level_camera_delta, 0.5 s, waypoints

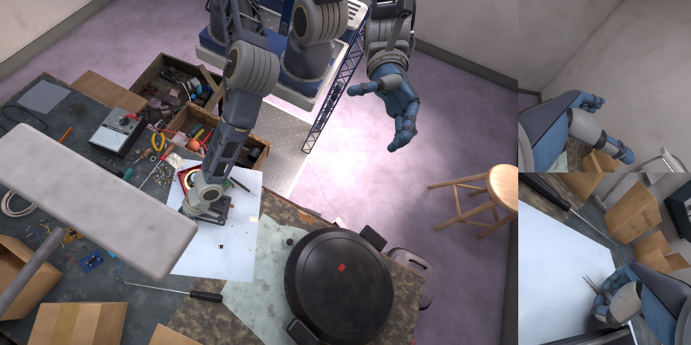R -161 857 186, -7 100 -6, -75 -9 -66, 7, tips 14 26 90, 15 53 92, 5 37 63, -8 34 56. L 204 297 244, -74 -11 -66, -66 -10 75, 81, tips 13 10 103, 18 -89 104, 3 -89 105, -11 -90 102. Camera 1639, 8 90 43, 100 -9 0

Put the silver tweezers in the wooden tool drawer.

R500500500500500500493t500507500i500492500m500500500r500500500 L500500500500500500500
